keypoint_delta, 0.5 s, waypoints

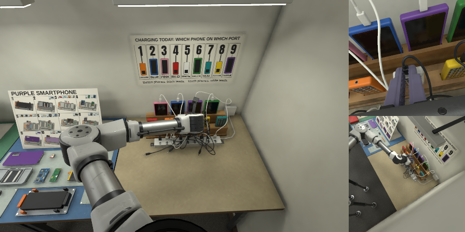R 67 579 592, -3 63 78, 100 0 4, 8. Base. Head -3 44. Camera 725, 0 69 72, 100 0 0

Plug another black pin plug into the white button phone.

R500504501489502497511502498 B500500500
